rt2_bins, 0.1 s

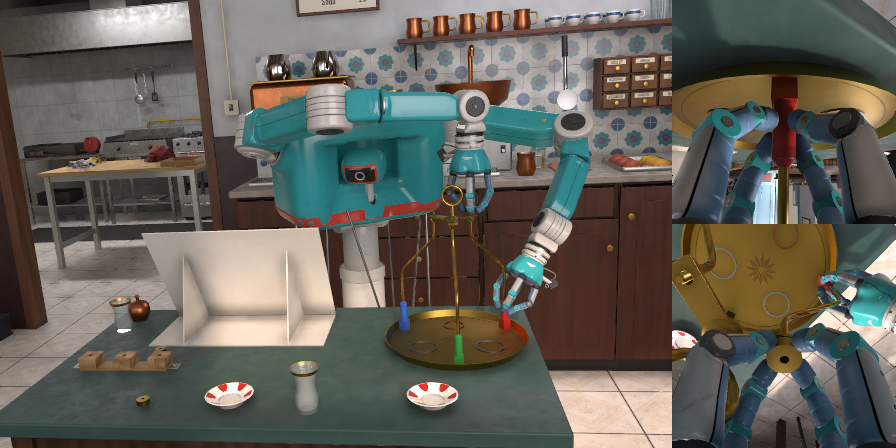R 417 86 299, 0 1 -100, 58 81 0, 19, tips 0 -17 123, 17 0 123, 0 15 124, -15 0 123. L 414 173 53, 1 -61 -79, 69 58 -44, 12, tips 0 13 122, 15 0 123, 0 -12 123, -12 0 123. Base. Camera 1558 -651 575, -91 34 -22, 36 93 -7

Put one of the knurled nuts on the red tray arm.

0 128 128 128 128 128 119 248 128 125 130 132 128 131 128 132 130 124 128 130 128 128 128 128 128 128 254 128 128 128 128 128 128 128 128 128 128 128 128 128 128 128
